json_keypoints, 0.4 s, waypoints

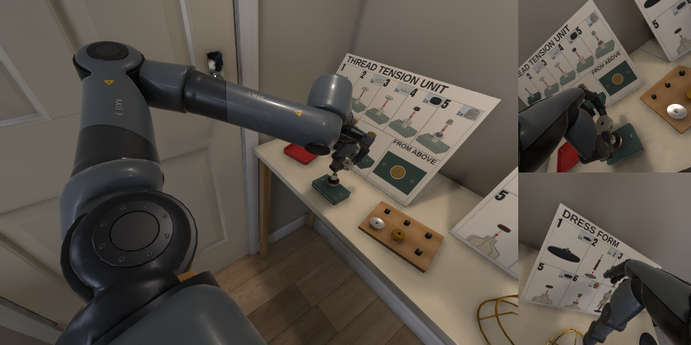R 592 -161 227, 0 0 -100, 88 -48 0, 96, tips 17 -13 122, 29 106 123, 6 107 125, -18 107 121. L 551 241 103, -1 -1 -100, -100 6 1, 14, tips 17 -25 108, 26 -66 109, 6 -45 64, -13 -42 57. Camera 105 63 471, 49 55 -67, 75 -66 0
{"right": {"points": [591.8, -161.8, 347.3, 541.3, -133.4, 227.3, 642.8, -189.4, 227.3], "thumb": [16.8, -12.7, 121.9], "index": [29.1, 106.0, 123.5], "middle": [5.6, 107.0, 124.6], "ring": [-18.0, 106.8, 121.1]}, "left": {"points": [552.5, 242.3, 223.2, 534.2, 242.3, 103.4, 567.9, 240.2, 103.0], "thumb": [16.6, -25.1, 107.6], "index": [25.7, -66.0, 109.2], "middle": [5.6, -44.6, 63.7], "ring": [-13.5, -42.1, 56.9]}}

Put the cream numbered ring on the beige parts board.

{"right": {"points": [592.2, -162.2, 347.1, 541.6, -133.7, 227.1, 643.2, -189.7, 227.0]}, "left": {"points": [580.4, 82.0, 222.3, 568.8, 83.0, 102.5, 588.3, 79.0, 102.2], "thumb": [17.6, -29.1, 106.1], "index": [25.7, -58.9, 106.5], "middle": [5.6, -44.8, 63.7], "ring": [-13.3, -41.3, 57.5]}}
